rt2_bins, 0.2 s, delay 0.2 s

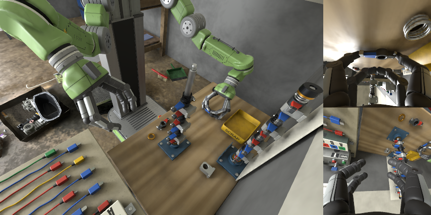R 469 -357 989, 62 24 -75, -37 93 0, 50, tips 19 -33 147, 18 33 147, -18 33 147, -18 -33 147. L 541 62 746, 4 -67 -74, 100 7 -1, 76, tips 18 48 147, 18 -44 146, -18 -7 137, -18 6 137. Base. Camera 694 -448 1285, -46 48 -75, 68 73 5

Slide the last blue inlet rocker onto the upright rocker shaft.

0 128 128 128 128 128 128 153 128 128 128 128 128 128 128 128 128 128 128 128 126 121 152 128 128 142 129 128 134 129 128 119 130 128 121 129 128 135 129 128 128 128
